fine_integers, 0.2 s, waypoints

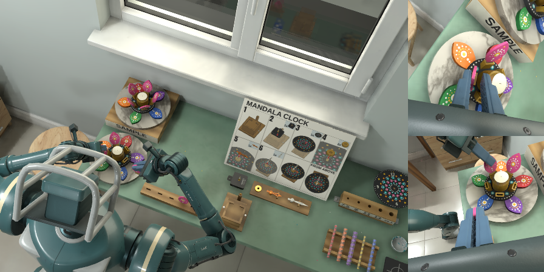R 377 -2 172, 1 72 -70, 100 -1 0, 3. L 429 174 89, 59 -19 -78, 29 -86 42, 16. Base. Camera -296 -405 1759, 48 13 -87, 36 -93 7
37700,-231,17151,-17623,-17411,-7494,286,42914,17418,8887,26240,5918,8113,1585,0,0,0

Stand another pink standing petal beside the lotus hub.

37123,7460,17021,-17209,-19054,-9858,0,44666,20295,11621,26268,5834,8190,1584,16,-35,-3
